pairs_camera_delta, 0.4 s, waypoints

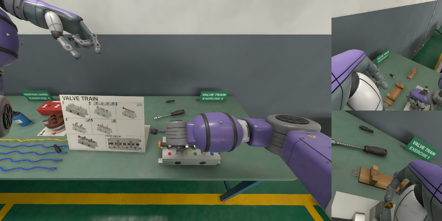R 61 134 545, 2 71 70, 36 -66 66, 6, tips 18 31 107, 21 59 108, 7 45 63, -10 43 56. L -224 -168 314, 49 84 22, -64 52 -57, 25, tips 15 -19 125, 15 -75 125, 6 -43 74, -10 -40 66. Base. Head 0 42. Camera 575, 0 -74 -67

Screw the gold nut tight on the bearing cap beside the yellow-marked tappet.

R: position x=+0 y=-1 z=+1 rotation rx=-0.2 ry=-33.5 rz=-30.0 grip=+4 thumb thumb_x=+0 thumb_y=-2 thumb_z=+0 index index_x=-3 index_y=+5 index_z=+0 middle middle_x=+0 middle_y=-1 middle_z=+10 ring ring_x=+0 ring_y=-2 ring_z=+8 | L: position x=+0 y=+0 z=+0 grip=-1 thumb thumb_x=+0 thumb_y=+0 thumb_z=+0 index index_x=+0 index_y=+0 index_z=+0 middle middle_x=+0 middle_y=+0 middle_z=+0 ring ring_x=+0 ring_y=+0 ring_z=+0 | base forward=+0 left=+0 turn_left=+0.0 | head pan=-0.1 tilt=-0.1
